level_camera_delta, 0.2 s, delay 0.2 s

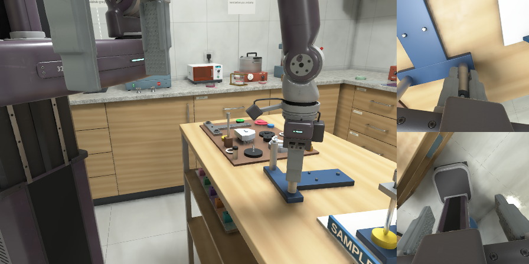R -69 22 255, 0 100 0, -44 0 -90, 94. L 191 266 489, 0 100 0, -35 0 -94, 17. Base. Camera 1187, -1 33 95, 100 3 0

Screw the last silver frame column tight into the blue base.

R500500500500500500500 L500500500501594499483 B500500500
